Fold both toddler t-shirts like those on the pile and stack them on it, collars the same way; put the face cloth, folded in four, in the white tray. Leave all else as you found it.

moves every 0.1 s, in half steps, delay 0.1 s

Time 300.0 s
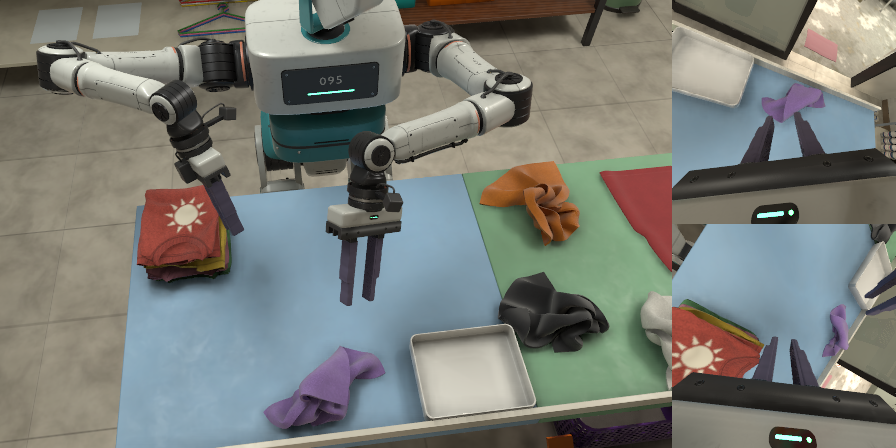C553 R450744426529590467550456425023e368697488 L508747387492580441417462460038e578699467

L502508463492524479500
L503510463495522481500
L502508465496520482500
L500508470494518483500
L500506477495516487500
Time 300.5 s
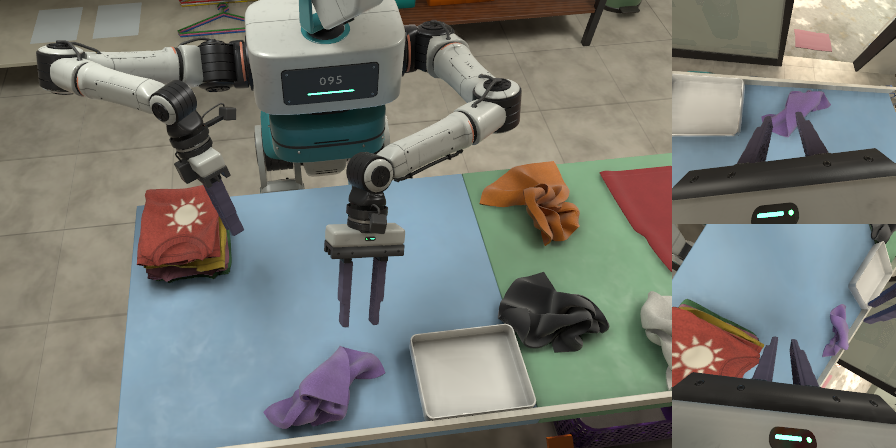C553 R450744426529590467550456425023e368697488 L509749377494579438404477481044e573701465

L500504483497512491500
L501502491
hold
L500500500
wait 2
L506502498504504499500
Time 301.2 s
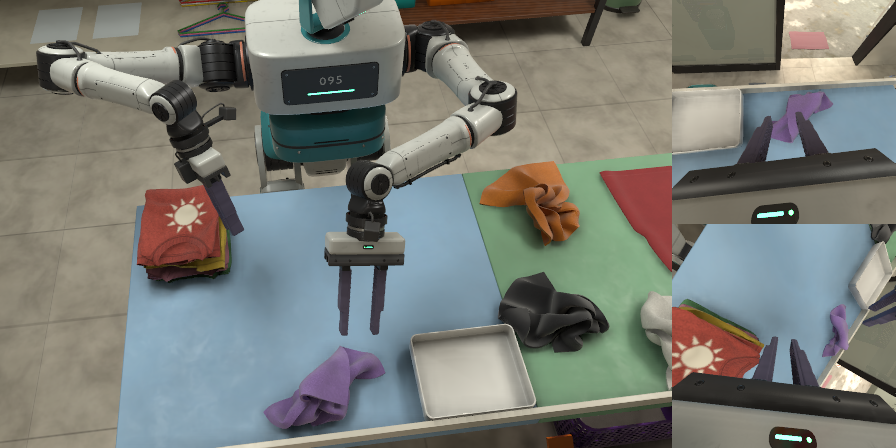C553 R450744426529590467550456425023e368697488 L509750374494578437402483488044e571702464

L511506496505510496500
L518512496509516495500
L521516494510520492500
L521522494514524491500
L521528492516526490500
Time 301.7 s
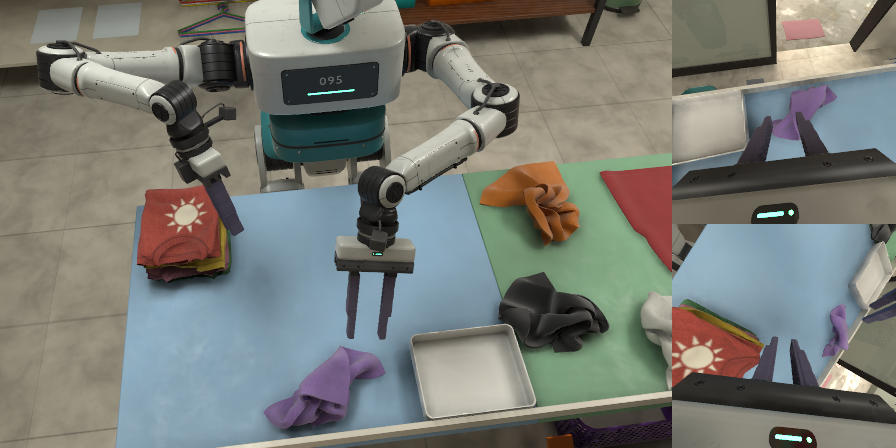C553 R450744426530590467550456425023e368697488 L513753373490582444401488500044e573704464

L521532492514528491500
L519536493513528489503
L514538493513524489500
L510540492511522490500
L508542493509516490500
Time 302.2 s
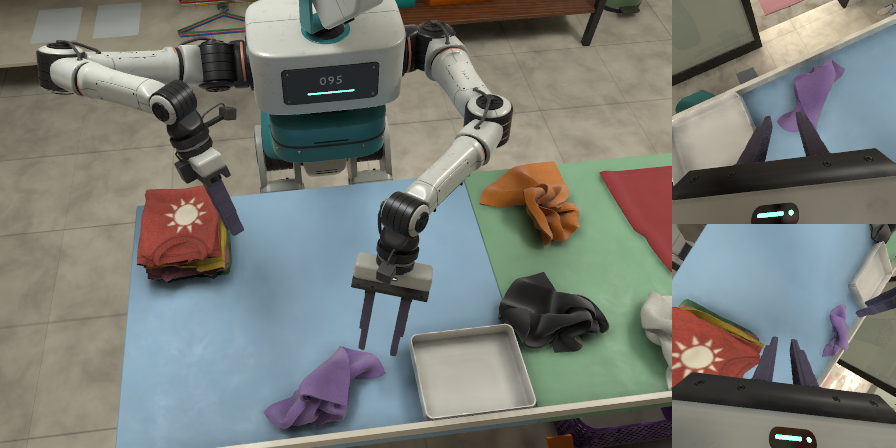C553 R450744426529590467550456425023e368697488 L517761371486589458403495522047e569709462

L506540494506512494500
L505534496504508494500
L503526497502504495500
L501514497
hold
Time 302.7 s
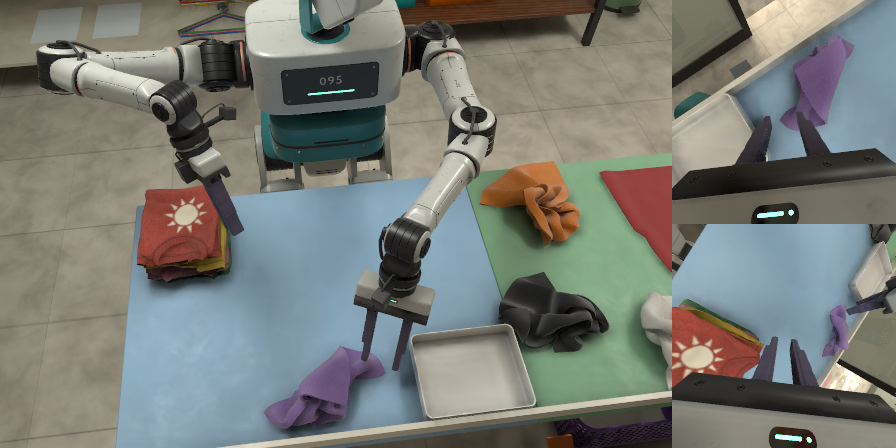C553 R450744426529590467550456425023e368697488 L519771370488593465405500532047e563714460

L502500499
hold
hold
L499506498500498500500
L499514498500496500500
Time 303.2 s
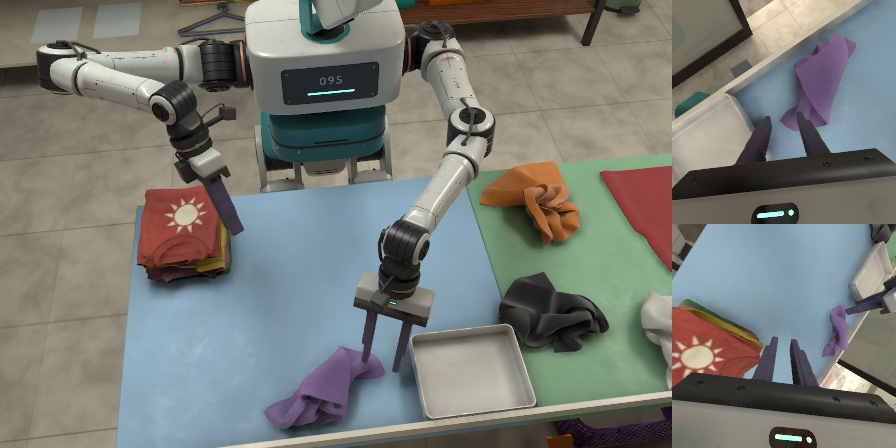C553 R450744426529590467550456425023e368697488 L519772370488593465405500532047e563714460

L499524496500492500500
L498530494500490500500
L499526496500492500500
L499518498500494500500
hold
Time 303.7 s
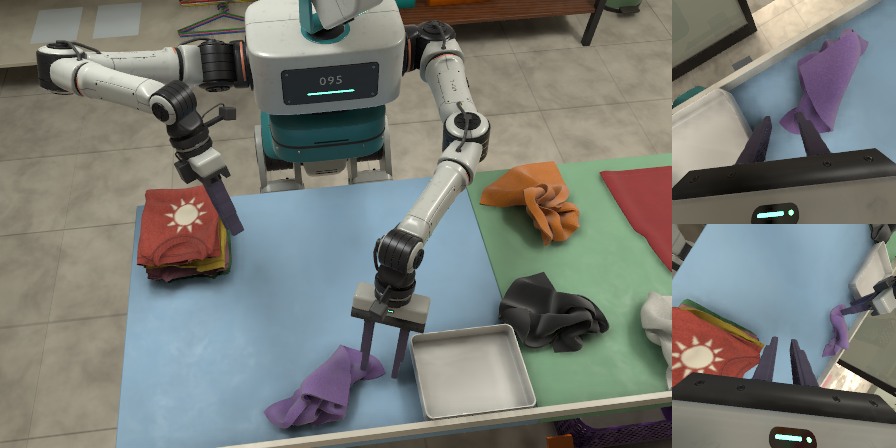C553 R450744426529590467550456425023e368697488 L519778369490593464403500526047e561717459

L499506498
hold
L500506500
hold
hold
